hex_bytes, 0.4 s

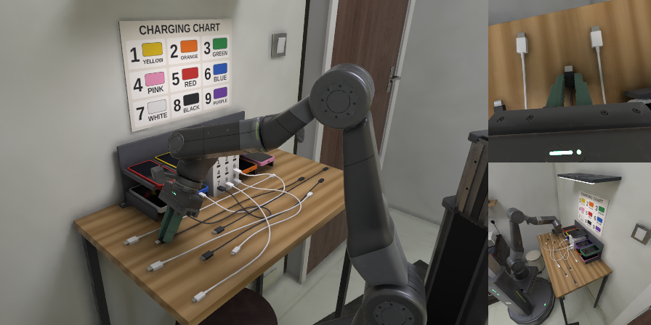R -181 519 715, -37 87 -34, -67 0 74, 15. Camera 1384, 1 41 91, 100 -2 0

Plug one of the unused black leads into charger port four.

8507BB7237818058DBFFF
